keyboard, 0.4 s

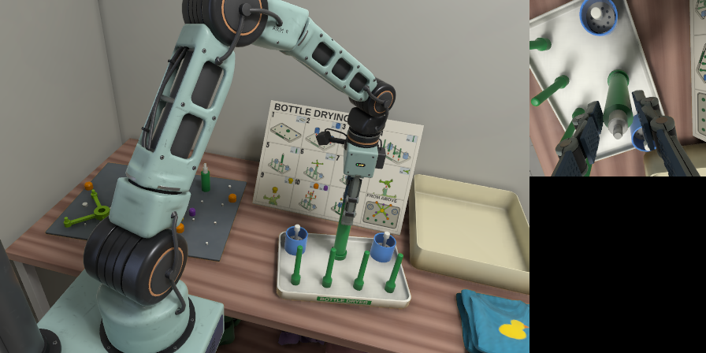R 222 585 727, 1 100 -1, 16 1 99, 39. Base. Camera 747, 3 57 82, 100 -5 0

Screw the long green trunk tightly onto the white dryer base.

> f1 q46
